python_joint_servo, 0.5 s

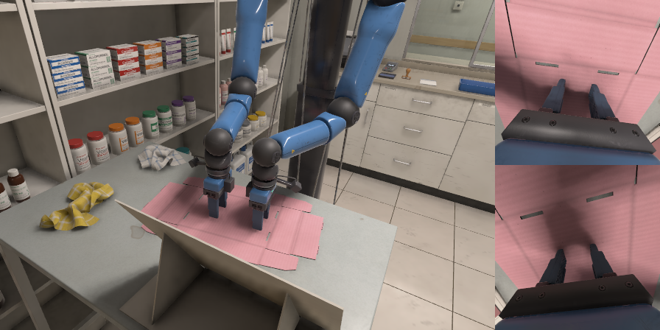R joints -19 16 72 0 -88 -80, 507 -70 835, 0 0 -100, -99 -16 0, 47. L joints -20 12 77 0 -89 -61, 484 65 835, 0 0 -100, 99 15 0, 46. Torso joints 781. Base. Camera 1151 373 1439, -76 -41 -50, -50 87 4
right.servo_j([-0.331, 0.278, 1.258, -0.006, -1.535, -1.398])
right.gripper.move(0.047)
left.servo_j([-0.355, 0.215, 1.345, 0.002, -1.557, -1.061])
left.gripper.move(0.046)
torso.move(0.781)
base.move(0.000, 0.000, 0.000)

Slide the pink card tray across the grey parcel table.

right.servo_j([-0.442, 0.293, 1.231, 0.000, -1.528, -1.199])
left.servo_j([-0.239, 0.159, 1.410, 0.005, -1.569, -1.257])
left.gripper.move(0.045)
